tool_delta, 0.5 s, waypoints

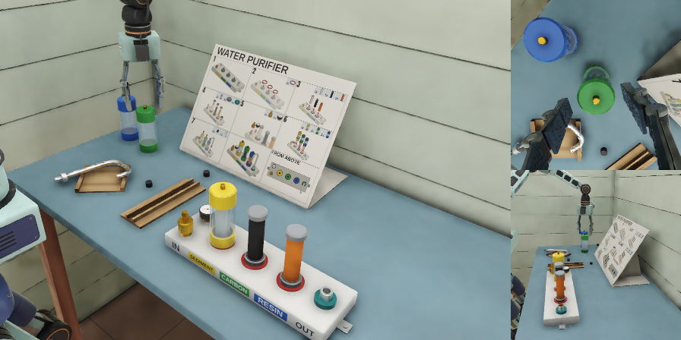R -282 483 1131, 0 100 0, 93 0 36, 70. Base. Camera 1471, 2 52 85, 100 -4 0

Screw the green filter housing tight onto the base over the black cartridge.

R500500528500500500499 B500500500
